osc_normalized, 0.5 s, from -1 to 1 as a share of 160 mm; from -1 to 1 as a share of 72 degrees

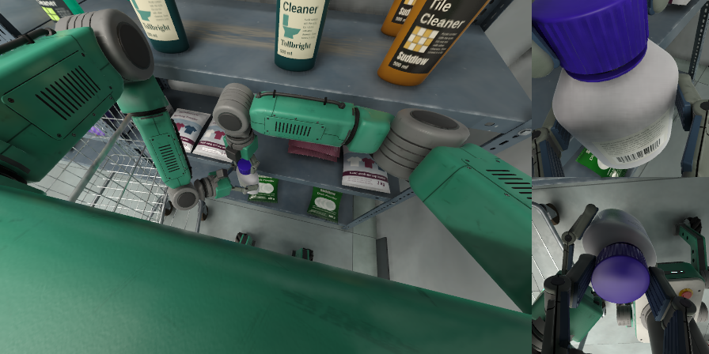R 377 144 171, 0 0 -100, -29 -96 -1, 46. L 383 141 94, 63 -69 -34, -74 -67 0, 86. Base. Camera 107 17 640, 46 10 -88, 22 -97 0

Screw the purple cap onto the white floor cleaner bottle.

[0.001, -0.003, 0.001, -0.003, 0.002, -0.144, 0.38, 0.000, 0.000, 0.000, 0.000, 0.000, 0.000, -0.33, 0.000, 0.000, 0.000]
